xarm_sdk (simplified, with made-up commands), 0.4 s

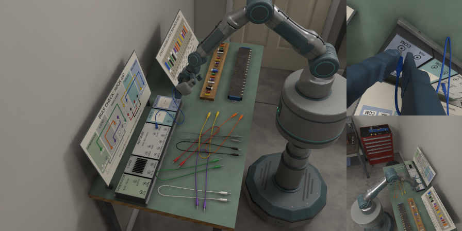R 683 170 96, 36 22 -91, -42 91 5, 10. Base. Camera 214 1369 1328, 27 -63 -73, -94 -34 -5
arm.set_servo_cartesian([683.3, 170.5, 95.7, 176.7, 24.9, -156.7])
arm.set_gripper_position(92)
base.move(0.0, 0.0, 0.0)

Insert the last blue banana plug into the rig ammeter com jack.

arm.set_servo_cartesian([683.4, 171.8, 92.0, 176.7, 24.9, -156.7])
arm.set_gripper_position(0)
